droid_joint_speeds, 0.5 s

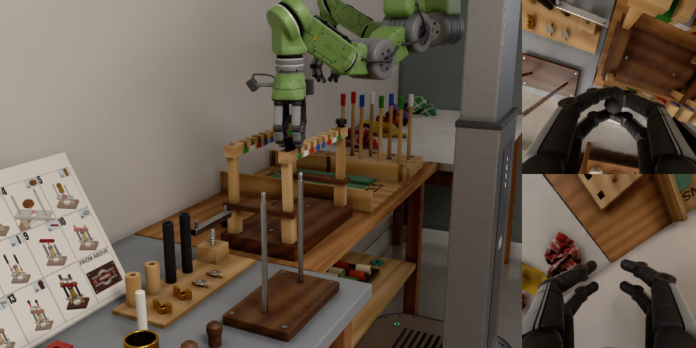R joints 21 -5 76 44 119 151 41, 503 -348 1038, 1 3 -100, 56 83 4, 33, tips 18 -25 146, 18 25 147, -18 24 146, -18 -25 147. L joints 77 -16 76 55 113 156 143, 175 593 1018, 0 -1 -100, 29 -96 1, 0, tips 19 8 144, 18 -1 141, -18 -3 142, -18 7 143. Torso joints 800. Base. Camera -407 1739 1301, 48 -84 -26, -87 -49 -2

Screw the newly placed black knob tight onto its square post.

[0.00, -0.01, 0.01, 0.00, 0.00, 0.00, 0.00, 0.74, 0.000, 0.000, 0.000, 0.000, 0.000, 0.000, 0.000, 0.000, 0.000, 0.000, 0.000, 0.000, 0.00, -0.12, 0.28, -0.26, 0.25, -0.29, -1.51, 0.97, -0.001, 0.021, 0.014, 0.000, -0.031, 0.022, 0.000, -0.023, 0.022, 0.000, 0.020, 0.022, 0.000, 0.000, 0.000, 0.000]
